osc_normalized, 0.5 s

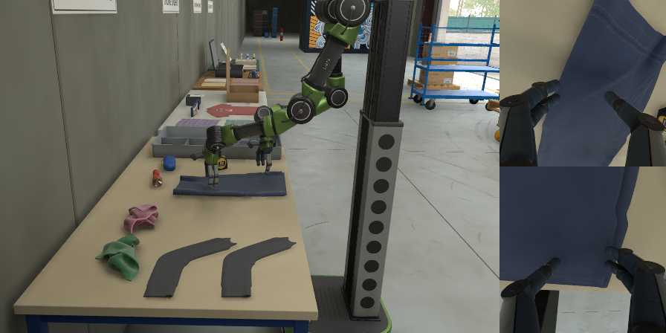R 351 -118 889, 6 -17 -98, 33 -93 18, 64, tips 0 -41 145, 12 40 147, -12 40 147. L 579 58 891, 6 -17 -98, 34 -92 18, 64, tips 0 41 146, 12 -40 146, -12 -40 147. Base. Camera 388 1833 1556, 1 -95 -32, -100 -2 2

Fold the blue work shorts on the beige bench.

[0.007, -0.007, -0.004, 0.000, 0.000, 0.000, -0.02, 0.000, 0.000, 0.000, 0.000, 0.000, 0.000, 0.000, 0.000, 0.000, 0.008, -0.007, -0.005, 0.000, 0.000, 0.000, -0.02, 0.000, 0.000, 0.000, 0.000, 0.000, 0.000, 0.000, 0.000, 0.000, 0.006, -0.005, -0.003]
